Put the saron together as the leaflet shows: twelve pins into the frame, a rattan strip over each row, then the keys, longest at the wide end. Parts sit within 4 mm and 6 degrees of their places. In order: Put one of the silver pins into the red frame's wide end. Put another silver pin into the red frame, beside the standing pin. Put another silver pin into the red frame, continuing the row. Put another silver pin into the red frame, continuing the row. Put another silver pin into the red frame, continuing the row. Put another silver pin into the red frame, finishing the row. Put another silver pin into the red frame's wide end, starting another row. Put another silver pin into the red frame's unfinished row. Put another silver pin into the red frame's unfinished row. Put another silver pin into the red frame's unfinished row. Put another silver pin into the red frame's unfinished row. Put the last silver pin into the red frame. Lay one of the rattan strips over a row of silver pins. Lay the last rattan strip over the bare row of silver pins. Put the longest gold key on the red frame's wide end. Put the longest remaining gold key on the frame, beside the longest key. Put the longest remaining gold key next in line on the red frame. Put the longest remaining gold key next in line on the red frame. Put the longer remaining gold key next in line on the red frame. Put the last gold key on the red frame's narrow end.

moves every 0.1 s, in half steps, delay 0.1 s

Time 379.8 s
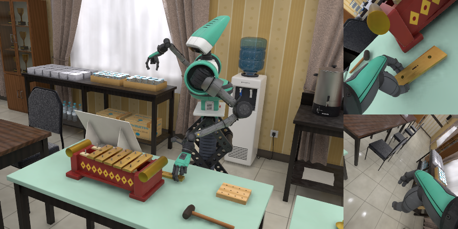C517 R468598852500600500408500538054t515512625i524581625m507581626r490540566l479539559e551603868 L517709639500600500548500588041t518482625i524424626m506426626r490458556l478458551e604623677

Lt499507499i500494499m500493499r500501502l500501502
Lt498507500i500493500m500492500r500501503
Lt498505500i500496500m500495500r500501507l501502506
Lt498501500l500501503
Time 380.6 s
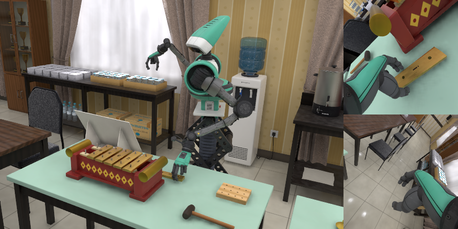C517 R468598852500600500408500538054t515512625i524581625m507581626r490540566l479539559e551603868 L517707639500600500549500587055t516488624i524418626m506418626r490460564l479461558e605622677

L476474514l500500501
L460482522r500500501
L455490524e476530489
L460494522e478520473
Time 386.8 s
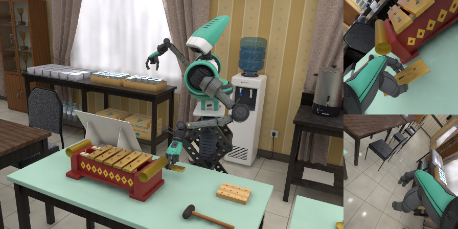C517 R468598852500600500408500538054t515512625i524581625m507581626r490540566l479539559e551603868 L505695644500600500541500591036t515479624i524427625m506427625r490458556l478459551e598623661

hold
hold
R502496501 L499492502
R502484501e501486498 L499480502e501488498
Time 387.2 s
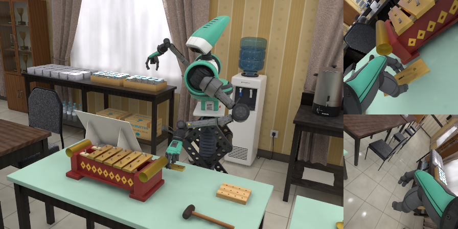C517 R468597852500600500408500538054t515512625i524581625m507581626r490540566l479539559e551603868 L505694644500600500541499591036t515479624i524427625m506427625r490457556l478458550e598622661

R502468501e503470497 L500462500499500502500e503472499
R501454503e501458496 L500450500e503462499
R502456501e500458496 L502450501e501462498
R499462502e501462496 L502456501e499464497
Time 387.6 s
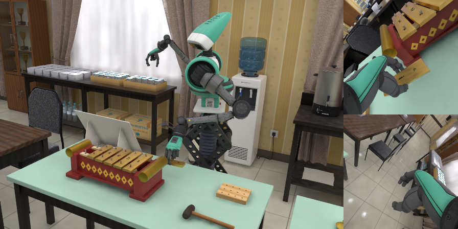C517 R468590852500600500408500538054t515512625i524581625m507581626r490540566l479539559e551598868 L505687644500600500541500591036t515479624i524427625m506427625r490457556l478458550e599618661

R499476502e506472496 L500470500e499472497
R499494502 Le498486499
hold
hold
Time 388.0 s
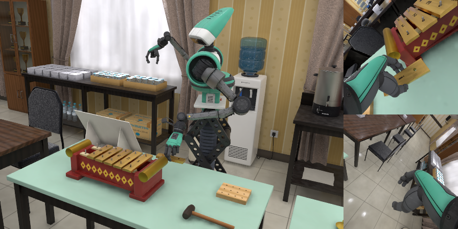C517 R468586852500600500408500538054t515512625i524581625m507581626r490540566l479539559e551592867 L505683644500600500541500591036t515479624i524427625m506427625r490457556l478458550e599612661

hold
L502492501
L496488500500502500500
L480478501500506500500
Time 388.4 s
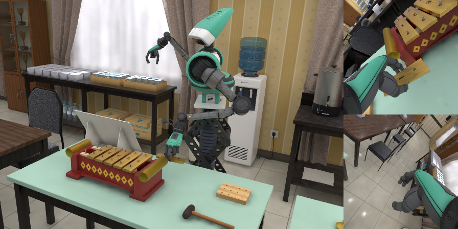C517 R468586852500600500408500538054t515512625i524581625m507581626r490540566l479539559e551592867 L505683644500600500541500591036t515479624i524427625m506427625r490457556l478458550e599612661

L461464503498514499500
L439448503498522499500
L422436503500528500500e449508443
L414430502500532500500e436506436
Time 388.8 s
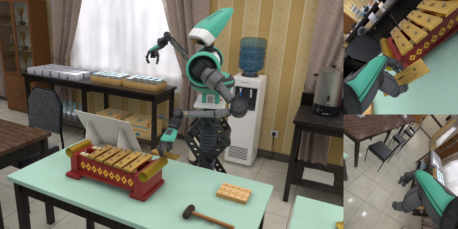C517 R468586852500600500408500538054t515512625i524581625m507581626r490540566l479539559e551592867 L495675644500600499552500585036t515479624i524428625m506427625r490457556l478458550e594614656

L411428504500532500500e431504438
L411426504502532501500e425502443
L411426504502532501500e421498448
L411426504500532500500e417494448
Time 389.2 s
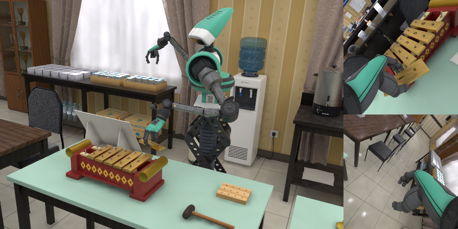C517 R468586852500600500408500538054t515512625i524581625m507581626r490540566l479539559e551592867 L476661645501600500571499571036t515479624i524428625m506427625r490457556l478458550e579615643

L409428503499534502500e415488454
L407436504499534502500e413482457
L405442503500536500500e410474461
L402452505500538500500e411466463
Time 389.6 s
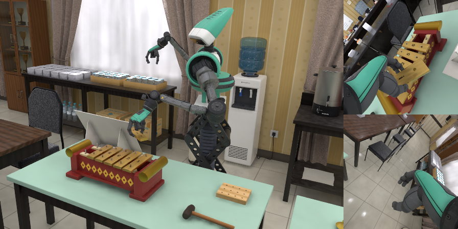C517 R468586852500600500408500538054t515512625i524581625m507581626r490540566l479539559e551592867 L456648646501600500586499551036t515479624i524428625m506427625r490457556l478458550e561613633

L401464504501538503500e414460468
L401474504501538503500
L403484503501538503500
L405492503501536503500
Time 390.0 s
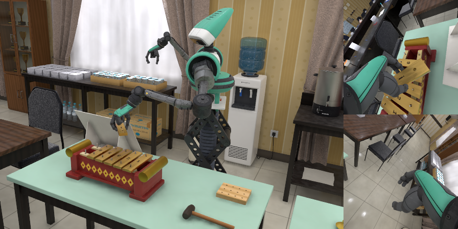C517 R468586852500600500408500538054t515512625i524581625m507581626r490540566l479539559e551592867 L435643646502600500597499524036t515479624i524428626m506427625r490457556l478458550e541604626

L410500501501536503500
L415508499501536503500
L421516501501538503500
L428526505501538503500t503463486i497520494m500518494
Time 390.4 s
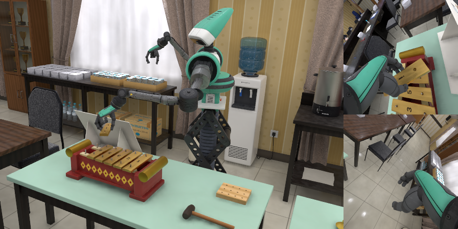C517 R468586852500600500408500538054t515512625i524581625m507581626r490540566l479539559e551592867 L416645646502600500600498497036t515479624i524427626m506427625r490457556l478458550e524597626

L436534506500538504500
L442544506501538503500
L451548505501536503500
L459548508501532503500
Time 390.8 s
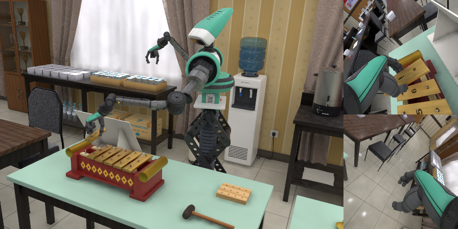C517 R468586852500600500408500538054t515512625i524581625m507581626r490540566l479539559e551592867 L403654646502600500595499469036t515479624i523427625m506427625r490457556l478458550e510604637

L471544509499524502500
L485538507499514502500
L496530505
L500512504
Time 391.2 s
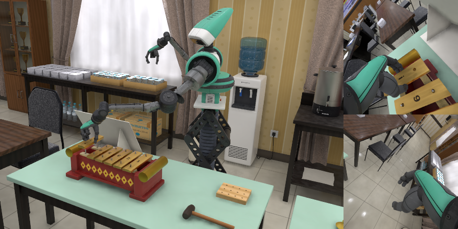C517 R468586852500600500408500538054t515512625i524581625m507581626r490540566l479539559e551592867 L397664647501600500590499456036t515479624i523427625m506427625r490457556l478458550e500606647

hold
hold
hold
hold
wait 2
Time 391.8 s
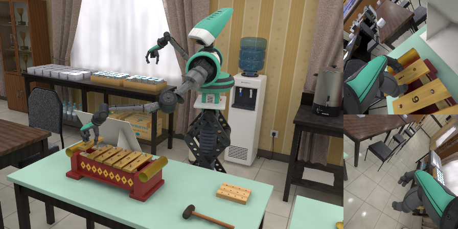C517 R468586852500600500408500538054t515512625i524581625m507581626r490540566l479539559e551592867 L397665647501600500590500456036t515479624i523427625m506427625r490457556l478458550e499607648

hold
L503494503495500502500
L502496505490500503500
L502496507488498504500
L502494507490498505500
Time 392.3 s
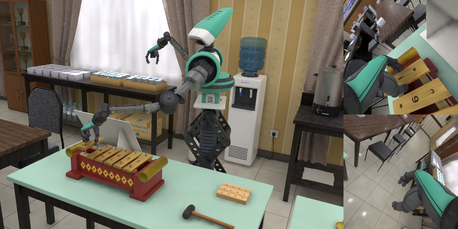C517 R468586852500600500408500538054t515512625i524581625m507581626r490540566l479539559e551592867 L397666648499600496590499456036t515479624i523427625m506427625r490457556l478458550e500607647

hold
hold
hold
L500494500
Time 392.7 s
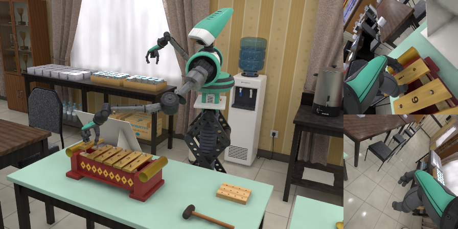C517 R468586852500600500408500538054t515512625i524581625m507581626r490540566l479539559e551592867 L397666648498600492590499457036t515479624i523427625m506427625r490457556l478458550e502608646

L500496500
L500498500
L500498500
L500498500
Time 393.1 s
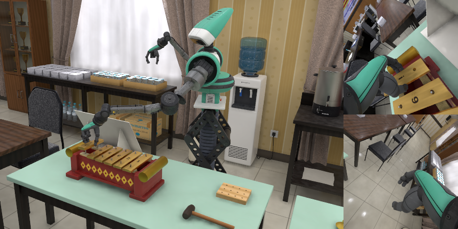C517 R468586852500600500408500538054t515512625i524581625m507581626r490540566l479539559e551592867 L397667648498600492590499456036t515479624i523427625m506427625r490457556l478458550e502608647

L500498500
L502496501
L502496501
L502496501
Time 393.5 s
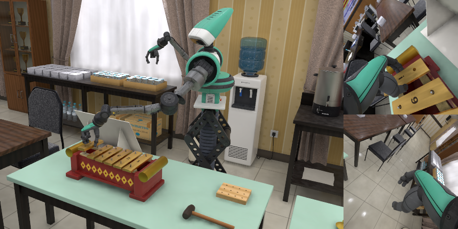C517 R468586852500600500408500538054t515512625i524581625m507581626r490540566l479539559e551592867 L397668648498600492590499456036t515479624i523427625m506427625r490457556l478458550e501608647

L502498501
L502500501
L502500501
L502500501499500497500
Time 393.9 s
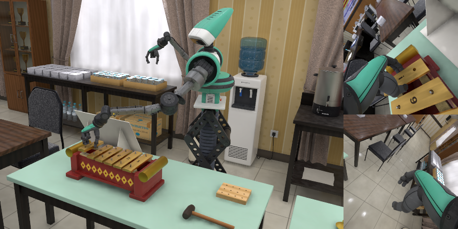C517 R468586852500600500408500538054t515512625i524581625m507581626r490540566l479539559e551592867 L397669648498600492590499456036t515479624i523427625m506427625r490457556l478458550e501609648

L502502501
L499504502499500497500
L501504503498500495500
L501502503
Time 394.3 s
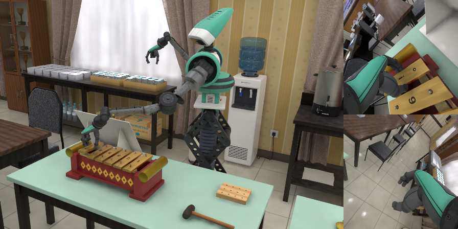C517 R468586852500600500408500538054t515512625i524581625m507581626r490540566l479539559e551592867 L397672648500600492590496457036t515479624i523427625m506427625r490457556l478458550e500609649

L500502500497500497500
L500502500
L501500503
hold
